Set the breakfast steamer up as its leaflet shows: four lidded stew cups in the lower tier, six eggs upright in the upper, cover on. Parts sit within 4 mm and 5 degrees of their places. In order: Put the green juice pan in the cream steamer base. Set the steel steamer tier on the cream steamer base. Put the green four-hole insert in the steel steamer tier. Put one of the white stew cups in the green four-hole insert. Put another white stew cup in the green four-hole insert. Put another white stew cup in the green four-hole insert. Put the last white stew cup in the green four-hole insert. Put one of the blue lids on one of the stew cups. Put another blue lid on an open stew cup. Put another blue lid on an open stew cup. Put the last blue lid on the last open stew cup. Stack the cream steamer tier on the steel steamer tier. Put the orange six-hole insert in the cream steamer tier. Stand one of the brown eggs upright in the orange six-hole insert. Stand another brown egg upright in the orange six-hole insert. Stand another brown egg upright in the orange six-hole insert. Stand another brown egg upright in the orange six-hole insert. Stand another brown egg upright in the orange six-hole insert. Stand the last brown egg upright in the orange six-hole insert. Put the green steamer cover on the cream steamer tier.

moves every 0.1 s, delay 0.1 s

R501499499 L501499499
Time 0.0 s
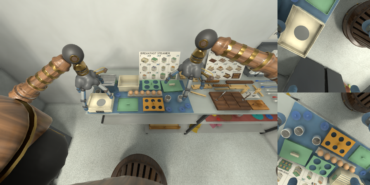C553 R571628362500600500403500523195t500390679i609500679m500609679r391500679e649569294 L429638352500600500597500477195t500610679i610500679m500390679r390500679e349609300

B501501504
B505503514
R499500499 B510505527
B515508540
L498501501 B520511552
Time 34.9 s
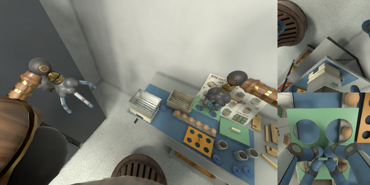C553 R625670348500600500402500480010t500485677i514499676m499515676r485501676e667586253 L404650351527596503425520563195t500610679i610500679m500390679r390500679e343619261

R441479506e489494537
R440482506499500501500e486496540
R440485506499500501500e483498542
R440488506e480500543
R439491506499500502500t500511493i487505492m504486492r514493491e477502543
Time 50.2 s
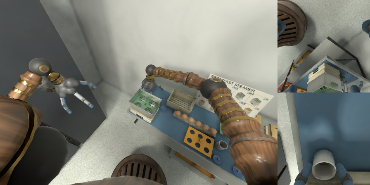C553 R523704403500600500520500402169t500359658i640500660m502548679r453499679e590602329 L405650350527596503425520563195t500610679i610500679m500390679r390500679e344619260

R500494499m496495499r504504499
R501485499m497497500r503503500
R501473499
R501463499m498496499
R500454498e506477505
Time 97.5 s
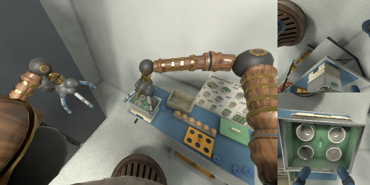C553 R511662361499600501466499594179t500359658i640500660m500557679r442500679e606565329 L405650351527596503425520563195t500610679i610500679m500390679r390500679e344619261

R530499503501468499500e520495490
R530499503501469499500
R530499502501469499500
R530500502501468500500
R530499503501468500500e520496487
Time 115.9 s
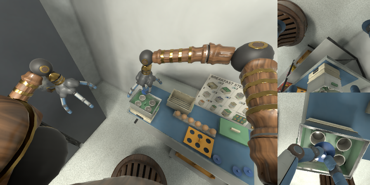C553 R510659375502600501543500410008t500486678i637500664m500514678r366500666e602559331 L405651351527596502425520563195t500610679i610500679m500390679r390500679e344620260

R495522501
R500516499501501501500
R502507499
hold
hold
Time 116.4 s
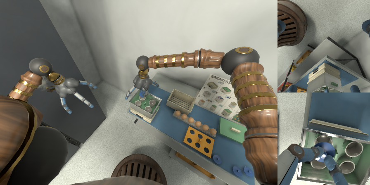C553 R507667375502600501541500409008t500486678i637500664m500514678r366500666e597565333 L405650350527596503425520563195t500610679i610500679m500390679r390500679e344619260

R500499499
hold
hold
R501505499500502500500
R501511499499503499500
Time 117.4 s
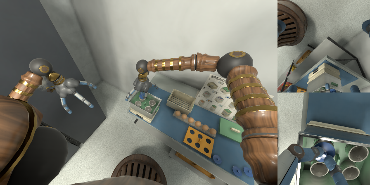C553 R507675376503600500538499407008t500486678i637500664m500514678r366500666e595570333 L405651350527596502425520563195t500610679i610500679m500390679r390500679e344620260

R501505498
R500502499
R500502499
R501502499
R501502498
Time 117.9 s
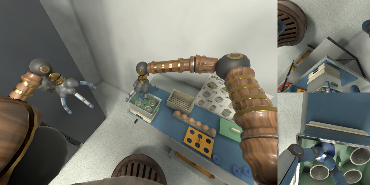C553 R507678376503600500538499407008t500486678i637500664m500514678r366500666e594571333 L405651351527596503425520563195t500610679i610500679m500390679r390500679e344620260

R501501498
R502501498
hold
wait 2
Rt500504498i501500499m500494497r499500499
Rt500499500i499500500m500499500r499500500
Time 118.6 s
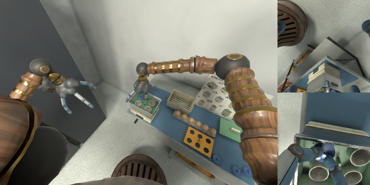C553 R508679376503600500538499407008t500486678i637500664m500514678r366500666e595572333 L405651351527596503425520563195t500610679i610500679m500390679r390500679e344620260

Ri500500501m500501500r500500501
Rt500499500i500500501m500502500r501500501
Rt500498499m500502499
Ri499500500m500502499
hold
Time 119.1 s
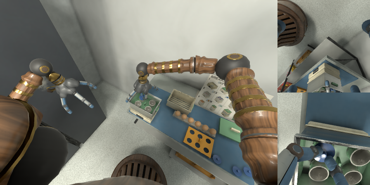C553 R508679376503600500538499407013t500484678i637500664m500516678r366500666e595572333 L405651351527596503425520563195t500610679i610500679m500390679r390500679e344620260

Rt500499501i504500497m500502501r495500497
Rt500499501i505500497m500502501r492500494
Rt500499501m500502501r492500494
Rt500499500i504500497r493500495
Ri505500497
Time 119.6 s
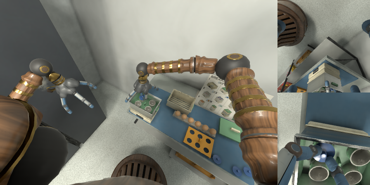C553 R508679376503600500538499407017t500481678i641500661m500518678r360500662e595572333 L405651351527596503425520563195t500610679i610500679m500390679r390500679e344620260

Rt500499500r497500498
R502493498500502500500t500497500m500503500
R503481496500505500500
R511472490500511500500e514482496
R524471480500518500500e526480491
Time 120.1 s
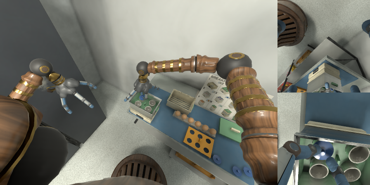C553 R508675375503600500535499406023t500479678i646500658m500521678r354500658e596570333 L405651350527596502425520563195t500610679i610500679m500390679r390500679e344620260

R536476469500524500500e539481484
R544484462500529500500e545484479
R547492460499532500500e545489476
R545496462499533501500e543493474
R543499463499534500500e541497473
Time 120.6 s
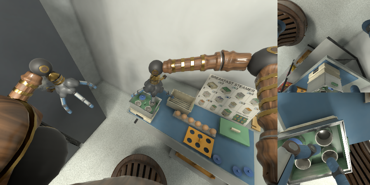C553 R529664357502600500481501402024t500478678i646500658m500522679r354500658e622559320 L405650351527596503425520563195t500610679i610500679m500390679r390500679e344619261

R541500464498534500500e538498472
R540500466499533500500e536499470
R539500467499533500500e535499468
R538500467499533500500e534498466
R538500468499533500500e531497465
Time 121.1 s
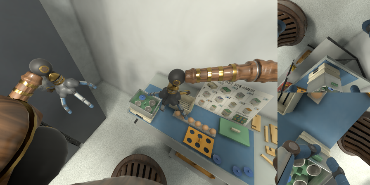C553 R548664340501600499430500428024t500478678i646500658m500522679r354500658e640558305 L404650351527596503425520563195t500610679i610500679m500390679r390500679e344620260

R537500468499533500500
R536500469499533500500
R535501469499533499500
R535500470500532499500
R535501470500532500500e523500453
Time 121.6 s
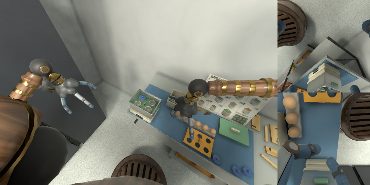C553 R568664323500600499401500484024t500478678i646500658m500522679r354500658e657558283 L404651351527596503425520563195t500610679i610500679m500390679r390500679e344620261

R535502469500533500500e522499450
R535502469500533500500
R536503469499533500500
R536504469499533499500
R536505469500532499500
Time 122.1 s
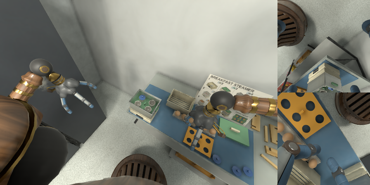C553 R587666307499600499411499546024t500478678i646500658m500522679r354500658e669559253 L404651351527596503425520563195t500610679i610500679m500390679r390500679e344620261

R536507469500532499500e507502440
R536508468500533500500e502503438
R537510468500533500500e499504435
R538513467499533500500
R539517466499533499500
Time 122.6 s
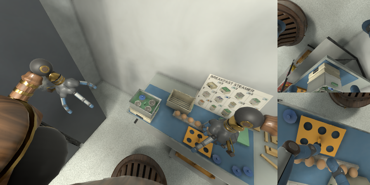C553 R607670290499600500456499590024t500478678i646500658m500522679r354500658e671561217 L404651351527596503425520563195t500610679i610500679m500390679r390500679e344620261

R539522466500533499500
R537528468500531499500e488503455
R533535471500530499500e492494477
R526538477500526499500e496498490
R518536485500521499500e497516490
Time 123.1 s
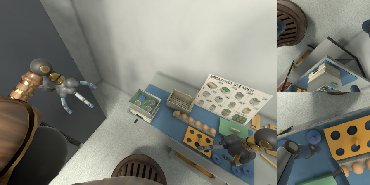C553 R627684273499600500517500599024t500478678i646500658m500522679r354500658e665564190 L404650352527596503425519563195t500610679i610500679m500390679r390500679e343620262

R509531491500515500500e496526490
R504525494500511500500
R502516497500507499500
hold
R499500500
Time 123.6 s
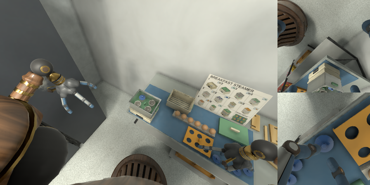C553 R632700268499600500543500590024t500478678i646500658m500522679r354500658e663574186 L404651352527596503425519563195t500610679i610500679m500390679r390500679e343620262

hold
hold
hold
hold
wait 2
R499508499
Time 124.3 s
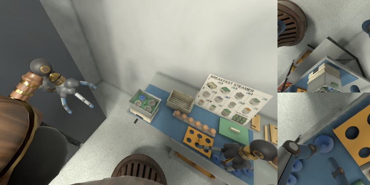C553 R632700268500600500543500590024t500478678i646500658m500522679r354500658e663575186 L404651352527596503425520563195t500610679i610500679m500390679r390500679e344620262

R498516499
R499518499
R500516499
R500513499
R500509499
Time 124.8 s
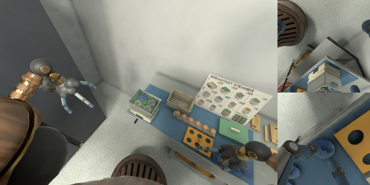C553 R632708268500600500543500590024t500478678i646500658m500522679r354500658e663582187 L404651352527596503425520563195t500610679i610500679m500390679r390500679e343620262

R499504499
hold
hold
hold
Rt500504500m500496500
hold
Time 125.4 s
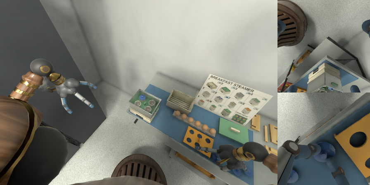C553 R632710268500600500543500590024t500478678i646500658m500522679r354500658e663583187 L404651352527596503425520563195t500610679i610500679m500390679r390500679e344620262

Rt500504500m500495500
Rt500504500m500495500
Rt500504500m500495500
Rt500504500m500495500
Rt500500499m500498499
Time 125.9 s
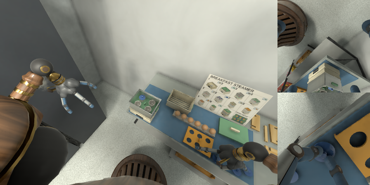C553 R632710268500600500543500590011t500485679i646500658m500515679r354500658e663583187 L404651352527596503425520563195t500610679i610500679m500390679r390500679e344620262

Rt500503498i498500502m500493496r502500501
Rt500507495i494500505m500488492r505500505
Rt500510495i493500506m500487492r509500507
Ri492500506r509500507
Ri492500506r508500506
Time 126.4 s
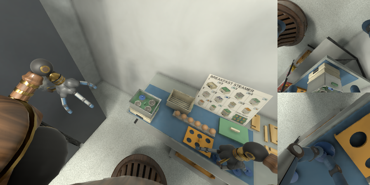C553 R632710268500600500543500590008t500485678i640500663m500513678r362500664e663583187 L404651352527596503425520563195t500610679i610500679m500390679r390500679e344620262

Ri492500506r508500505
Ri492500505r508500505
Ri492500505r507500505
Ri502500498r498500498
Ri502500498r498500498
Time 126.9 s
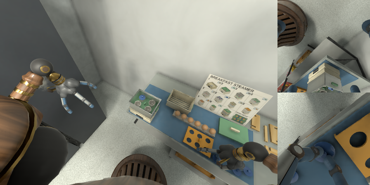C553 R632710268500600500543500590008t500486678i628500671m500513678r372500672e663583187 L404651352527596503425520563195t500610679i610500679m500390679r390500679e344620262

Rr498500498
Ri502500498r497500498
Rr497500498
Ri502500498
Ri502500498
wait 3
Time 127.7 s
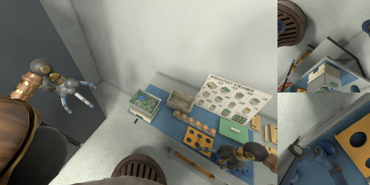C553 R632710268500600500543500590008t500486678i633500666m500513678r376500674e663583187 L404651352527596503425520563195t500610679i610500679m500390679r390500679e344620262

R500490499
R499478500500502500500e503482503
R496467503500504500500e509462514
R492459507500505500500e508459515 Le500500501
R484454513500507501500e506470513
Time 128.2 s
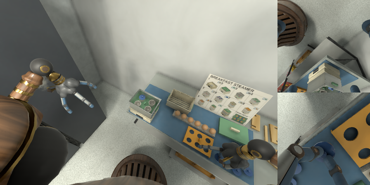C553 R631699270500600500547500588008t500486678i634500666m500513678r376500674e664574189 L404650352527596503425519563195t500610679i610500679m500390679r390500679e343620262

R476453520500509501500e505481516 Le500500501
R470456526500510501500e508490527 Le500500501
R465463530499511501500e509509533
R461469534499512501500e510519541
R459474536500512501500
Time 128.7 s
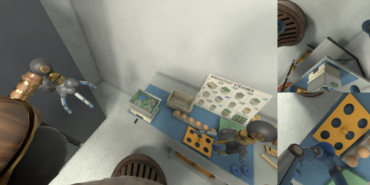C553 R616676283499600499563501578008t500486678i634500666m500513678r376500674e668566200 L404651352527596503425520563195t500610679i610500679m500390679r390500679e344620262

R457478538500512501500
R456481538500513501500
R455485539500513501500e499516572
R455487539500513501500
R454489539500513501500
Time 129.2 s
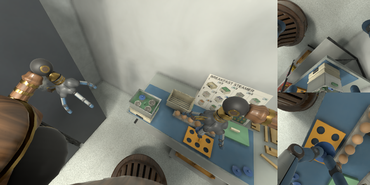C553 R590665306498600499581502558008t500486678i634500666m500513678r376500674e670577241 L404651351527596502425519563195t500610679i610500679m500390679r390500679e343620261

R454491538501513501500
R455493538501513501500e479514566
R455494538501513501500e474510565
R455495539501513501500e471510561
R455496539501513501500e468510557
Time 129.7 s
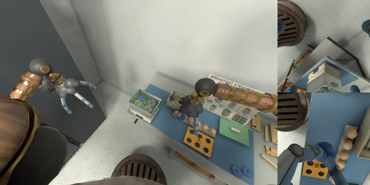C553 R568661326497600500593503538008t500486678i634500666m500513678r376500674e661583271 L404651351527596502425519563195t500610679i610500679m500390679r390500679e344620261

R456497539501512501500e465509553
R456497539501511501500e462508550
R457498538501511501500e462507545
R458499536502510501500e460506541
R462501533502508501500e464504534
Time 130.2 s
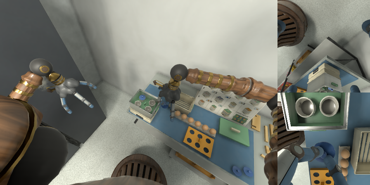C553 R543660348496600500599504516008t500486678i634500666m500513678r376500674e642587301 L404651351527596502425520563195t500610679i610500679m500390679r390500679e344620261

R467504529502507501500
R475508524502505501500
R482512518502504501500
R489514510501503500500
R495513504501502500500
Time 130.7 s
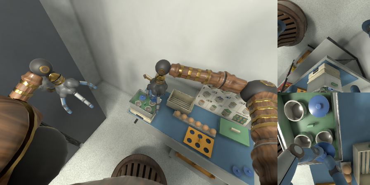C553 R528664362496600501600504504008t500486678i634500666m500513678r376500674e626591315 L405651351527596502425520563195t500610679i610500679m500390679r390500679e344620260

R500508502
hold
hold
R501499498
hold
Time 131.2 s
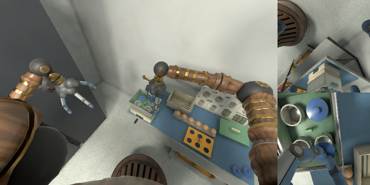C553 R527667363496600502600504503008t500486678i634500666m500513678r376500674e623593315 L405651351527596503425520563195t500610679i610500679m500390679r390500679e344620260

hold
hold
R501499498
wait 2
R501505499499502501500e499502500
R501511499499503501500e499505499
R501514499499502501500e498507499
